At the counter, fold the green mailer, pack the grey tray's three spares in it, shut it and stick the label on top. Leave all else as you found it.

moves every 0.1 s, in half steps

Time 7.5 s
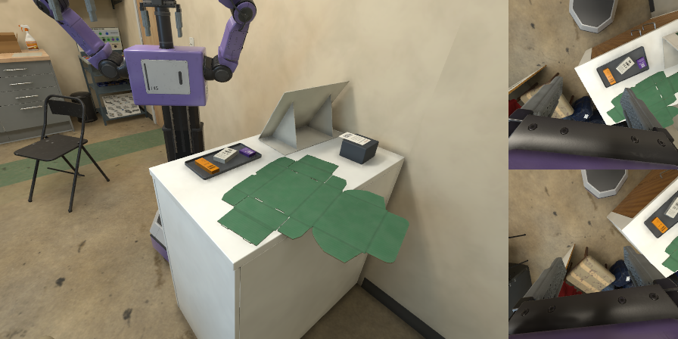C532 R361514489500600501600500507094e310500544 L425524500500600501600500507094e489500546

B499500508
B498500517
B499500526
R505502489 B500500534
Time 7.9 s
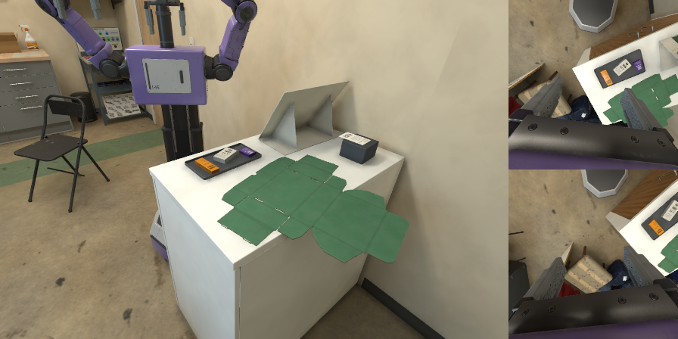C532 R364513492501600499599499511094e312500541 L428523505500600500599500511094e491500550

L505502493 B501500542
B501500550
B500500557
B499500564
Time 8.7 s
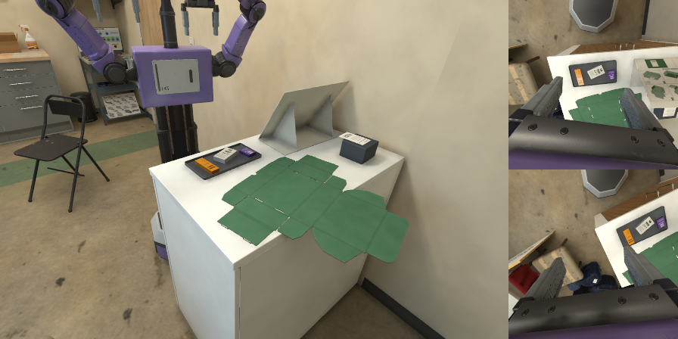C532 R401513483500600500590500544094e334500513 L456523518500600500590500544094e499500583

B500500585
B500500587
B500500588
B500500588
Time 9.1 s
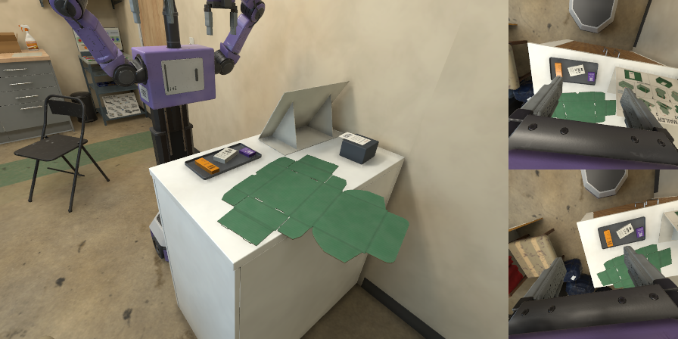C532 R427513486500600500576500565094e355500499 L473523533500600500576500565094e498500607

B500500587
B500500586
B500500583
B500500580
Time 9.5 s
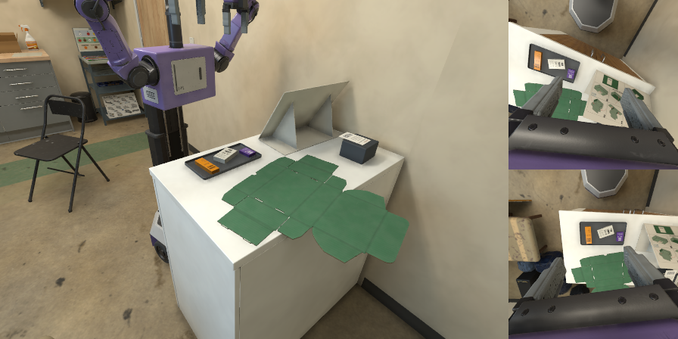C532 R452513495500600500558500581094e379500490 L484523552500600500558500581094e491500629

B500500575
B500500570
B500500564
B500500558
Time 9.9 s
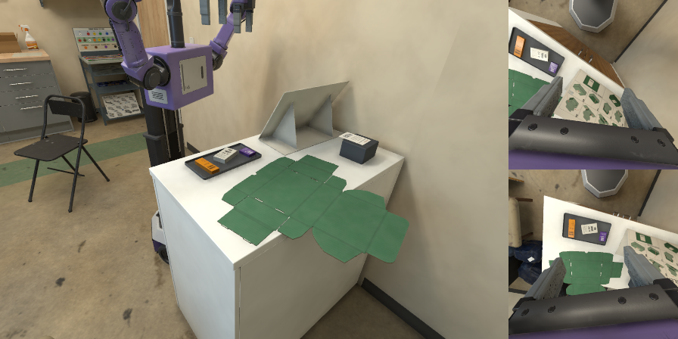C532 R470513507500600500540500591094e399500487 L490523569500600500540500592094e481500647

B500500551
B500500544
R498500498 L498500498 B500500536
B500500528
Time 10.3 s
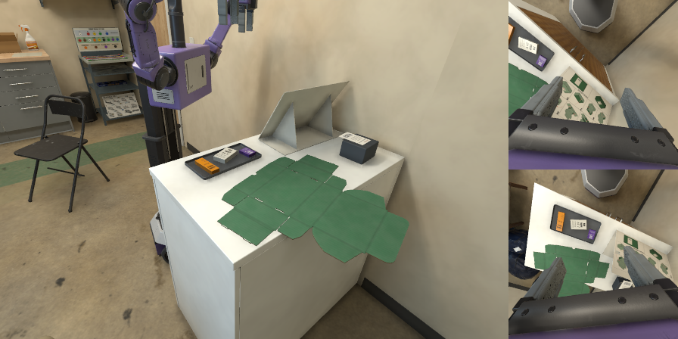C532 R480513517500600500528500596094e413500488 L492523581500600500528500596094e473500656

B500500519
B500500510
R498500498 L500500498
hold
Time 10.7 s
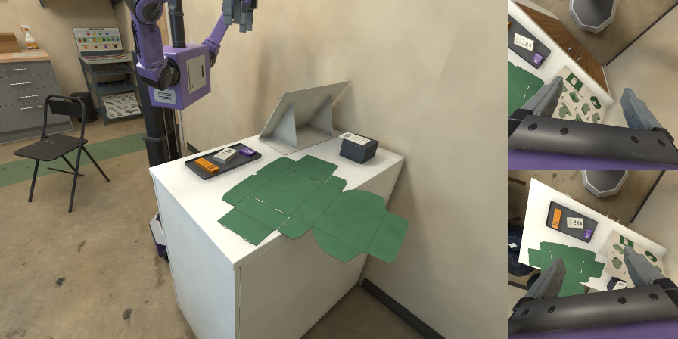C532 R482513520500600500524500597094e416500488 L492523584500600500524500597094e470500659

L500500498
hold
hold
hold
hold
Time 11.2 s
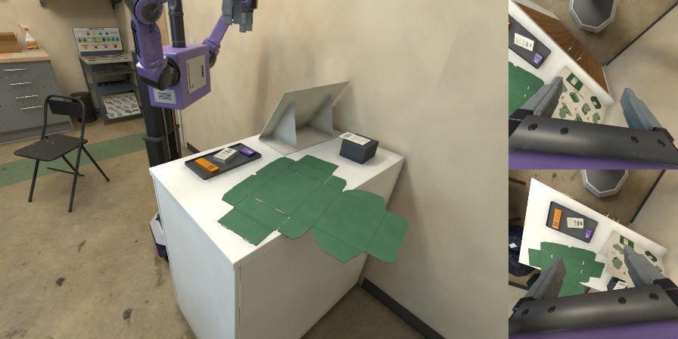C532 R482513519500600500525500597094e416500488 L492523584500600500524500597094e471500659

R499502504502500502500
R500504512508498503500
R499508524515498506500
R501510538523496507500
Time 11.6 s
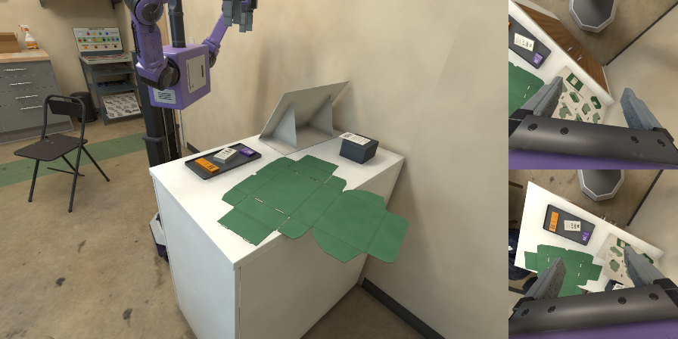C532 R482514522498600505524495597094e417501488 L492523584500600500524500597094e471500659

R500510550530494510500
R500510561538494513500e515508492
R499506571546494514500e515510492
R498502581555494517500e517512488
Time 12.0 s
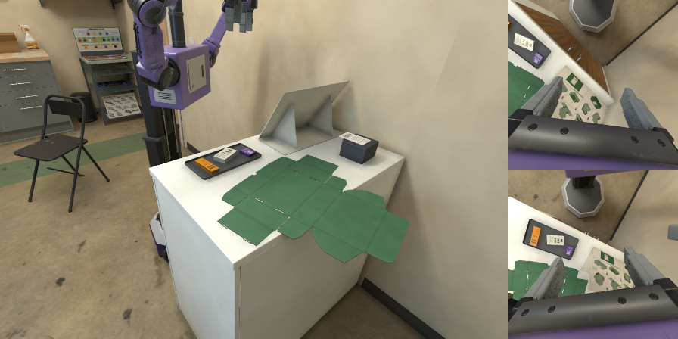C532 R481516532490596526522477595094e419502487 L492523584500600500524500597094e471500659

R499492589561496519500e522516485
R504480594567496520500e526518483
R508466596573498521500e528522482
R516452597579502522500
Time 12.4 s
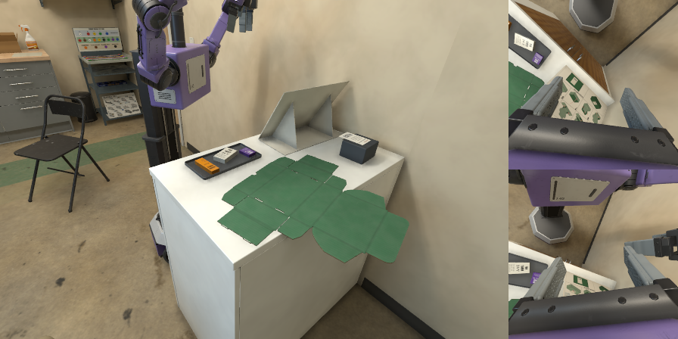C532 R482512547478578559524446581094e423504485 L492523584500600500524500597094e471500659

R526436592586506523500
R539420582590512525500
R557408567594520526500
R577398549596528528500
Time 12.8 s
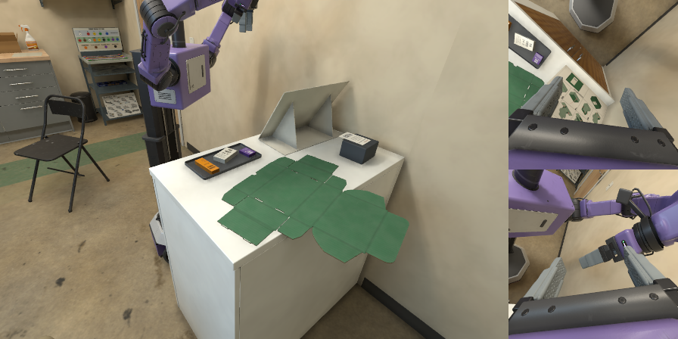C532 R488500561475537589539419544094e429509482 L492523584500600500524500597094e471500659

R600396526597534532500
R623398499595542536500
R648410471592550541500
R668432444587558548500
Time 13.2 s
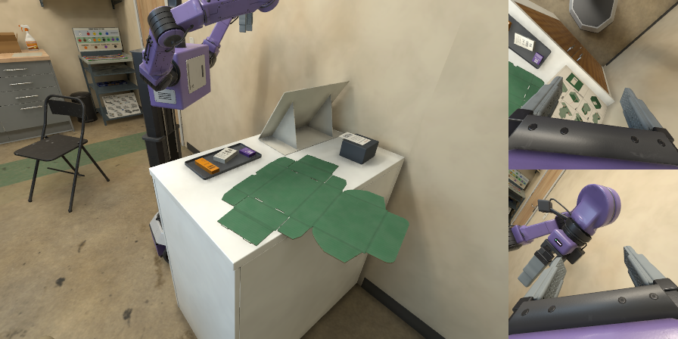C532 R508483561495483598561421490094e435515478 L492523584500600500524500597094e471500659

R687462420579566552500e529552472
R697496400572570555500e529556472
R698528392557576551500e525554477
R682548396538582542500e522544483
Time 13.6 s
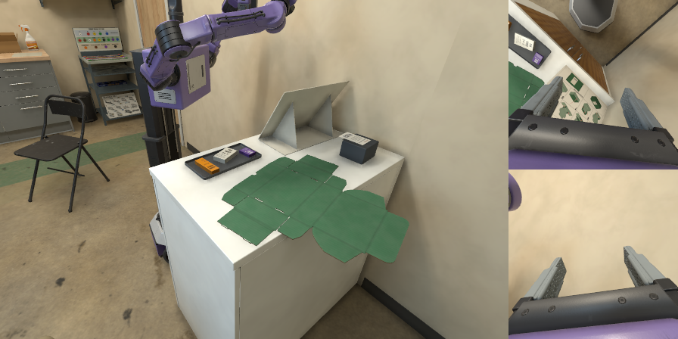C532 R540482547540453579565454440094e440524475 L492523584500600500524500597094e471500659

R652556414512582529500
R621556434488578520500
R593556454468570516500
R574562466456560518500e512510502
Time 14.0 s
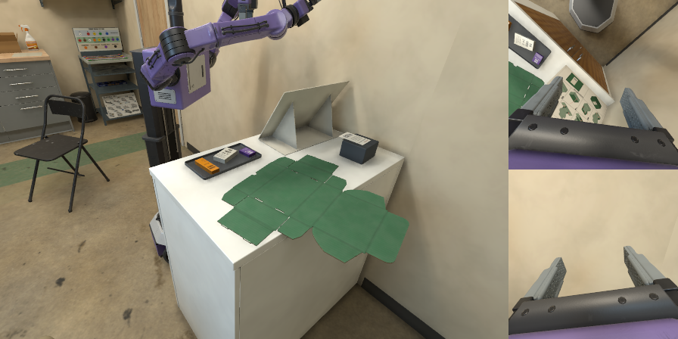C532 R560491536574464556539456419094e443527474 L492523584500600500524500597094e471500659

R560570478448550521500e512510502
R549580486442538523500e515512504
R534586496439526528500e515510504
R519592506435514530500
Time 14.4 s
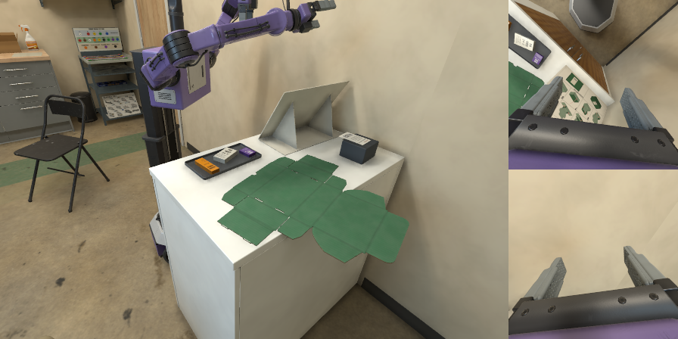C532 R568505534588490546530436430094e445529475 L492523584500600500524500597094e471500659

R504594514435504530500
R489596524435492530500
R475598529440480534500
R466598531451474542500e517514506
